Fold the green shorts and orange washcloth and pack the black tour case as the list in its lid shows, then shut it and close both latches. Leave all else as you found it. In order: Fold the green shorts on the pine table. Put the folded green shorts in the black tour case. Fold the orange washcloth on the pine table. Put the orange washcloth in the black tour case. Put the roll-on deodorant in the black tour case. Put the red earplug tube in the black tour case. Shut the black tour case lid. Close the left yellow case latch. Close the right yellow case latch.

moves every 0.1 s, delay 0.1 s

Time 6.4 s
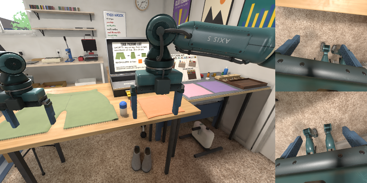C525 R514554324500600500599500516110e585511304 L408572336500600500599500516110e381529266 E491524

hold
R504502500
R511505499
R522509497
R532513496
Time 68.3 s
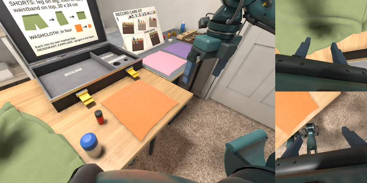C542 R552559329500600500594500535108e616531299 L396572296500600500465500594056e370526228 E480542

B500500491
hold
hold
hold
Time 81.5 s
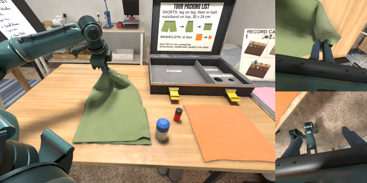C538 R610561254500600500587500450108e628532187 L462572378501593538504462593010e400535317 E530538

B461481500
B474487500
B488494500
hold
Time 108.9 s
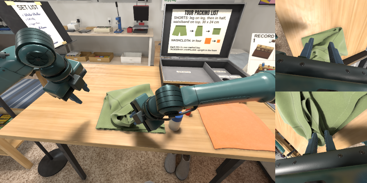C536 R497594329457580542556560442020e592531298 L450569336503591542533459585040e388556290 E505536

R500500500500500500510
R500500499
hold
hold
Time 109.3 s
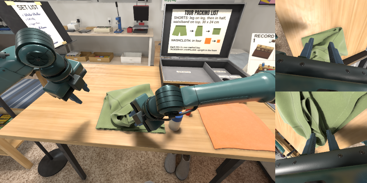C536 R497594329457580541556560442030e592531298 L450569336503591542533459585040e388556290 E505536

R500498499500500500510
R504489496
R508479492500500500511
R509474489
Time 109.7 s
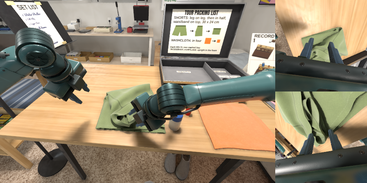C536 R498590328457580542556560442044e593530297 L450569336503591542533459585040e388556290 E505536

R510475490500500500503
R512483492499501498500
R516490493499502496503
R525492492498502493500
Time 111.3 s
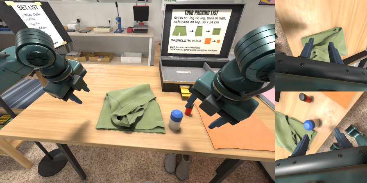C536 R547567311501594535564526428069e617513270 L450569337503591542533459585040e387556290 E505536

hold
hold
hold
L502500504500502502504
L504501508500505504512e504494506
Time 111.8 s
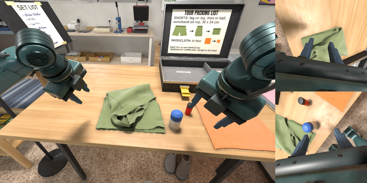C536 R548567310503594534564524427069e618513269 L450569336503591542533459585040e387556290 E505536

L506501513500509506500e504489507
L507500516500511508509e507486510
L509501519501512509500e509486511
L511502521501513510508e512487513
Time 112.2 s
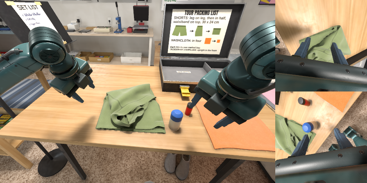C536 R548566310503594534564524427069e618513269 L453569342501591542546463580060e390552293 E505536

L511501521500513509500e513490513
L512501522500513509508
L513502523501512509500
L514503524501512509509
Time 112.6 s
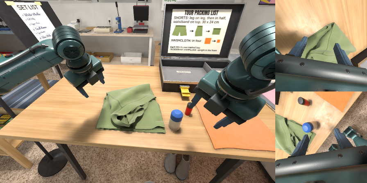C536 R548567310503594534564524427069e618513269 L457570351496591542566471570077e396548299 E505536

L514503524501512509500
L515503525501513509508
L516503525501513509500
L516503526500513510508
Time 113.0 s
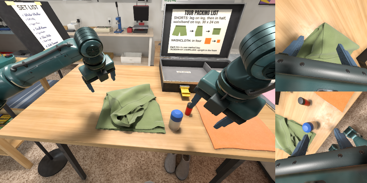C536 R548567310503594534564524427069e618513269 L463571361491589544581480556093e405547305 E505536

L516504526500512510500
L517504527501512509508
L517505528501512508500
L518506528501512508500
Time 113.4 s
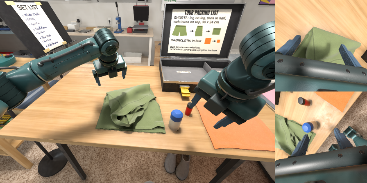C536 R548567310503594534564524427069e618513269 L470573373487588546592493540110e415545310 E505536

L521508531501507505500e530495509
L524510533
L526514536
L527519536
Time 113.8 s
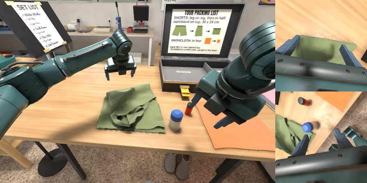C536 R548566310503594534564524427069e618513269 L479576386485587548596500529109e429543315 E505536

L524524532
L519527526
L512532519
L506536512
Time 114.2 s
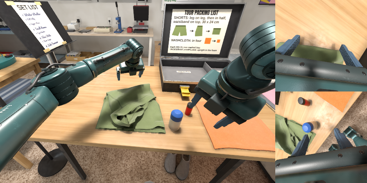C536 R548566310503594534564524427069e618513269 L488586400485587547596500530109e449546316 E505536

L502533507
L501525503
L501513501
hold
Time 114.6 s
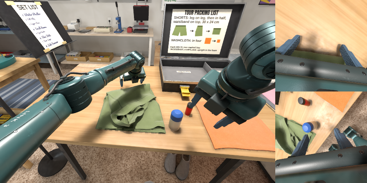C536 R548566310503594534564524427069e618513269 L490599403485587548596500529109e456551315 E505536

L500501500
hold
hold
L500501500
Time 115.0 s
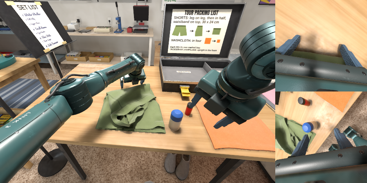C536 R548566310503594534564524427069e618513269 L490600403485586548596500530109e456552315 E505536

L500502500
L500503500
L500504500
L500504500
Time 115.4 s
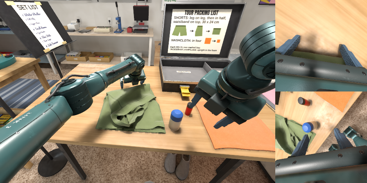C536 R548566310503594534564524427069e618513269 L490601403485586548596500530109e456552315 E505536

L500504500
L500503500
L500504500
L500500500
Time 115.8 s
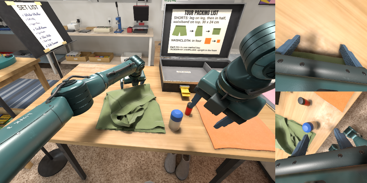C536 R548566310503594534564525427069e618513269 L490602404485586548596500530109e457553315 E505536

hold
hold
hold
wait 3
L500500498
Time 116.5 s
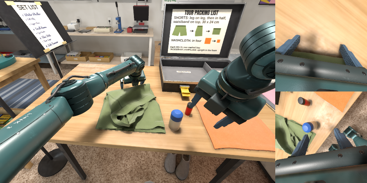C536 R548566310503594534564524427069e618513269 L490602403485586548596500530110e457553314 E505536

L500500494
L499500490
L499500487
L498500485
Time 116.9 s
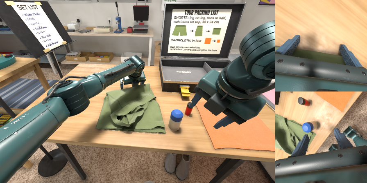C536 R548566310503594534564524427069e618513269 L490602401485586548596500530109e453554315 E505536

L498500485
L498500485
L498500485
L499501485
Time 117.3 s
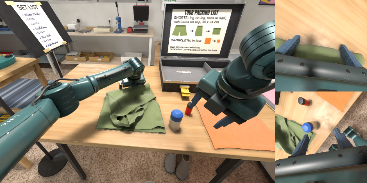C536 R548566310503594534564524427069e618513269 L489602395485586548596500530109e444556315 E505536

L499501485
L499500485
L499500485
L499500491
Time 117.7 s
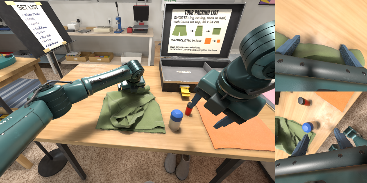C536 R548566310503594534564524427069e618513269 L489602388485586548596500530109e437558314 E505536

L499501497
hold
hold
hold
L500500497
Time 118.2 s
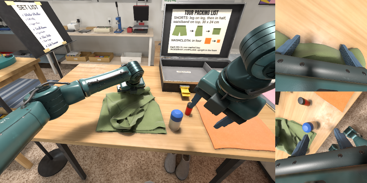C536 R548566310503594534564524427069e618513269 L488602386485586548596500530109e437558314 E505536

L500499494
L499500490
L499500488e491498499
L499500487
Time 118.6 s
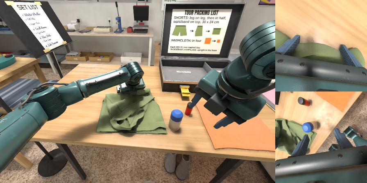C536 R548566310503594534564524427069e618513269 L488602383485586548596500530109e435558314 E505536

L499500487
L499500487
L498500487
L498500487
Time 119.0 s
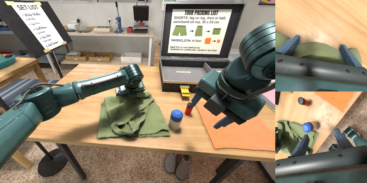C536 R548567310503594534564524427069e618513269 L488602377485586548596500529109e432558313 E505536

L499500488
L499500492
hold
hold
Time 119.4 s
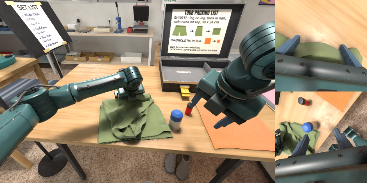C536 R548567310503594534564524427069e618513269 L487602373485586548596500530109e429559313 E505536

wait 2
L501500500500502500500
L500500499500504500500
L500500497500505500500
L499500496499506500500
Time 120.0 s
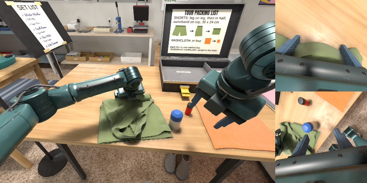C536 R548567310503594534564524427069e618513269 L487602373487586549597500526109e427559312 E505536

L499500496499507500500
L499500496500508500500
L500500496500508500500
L499501496500507500500
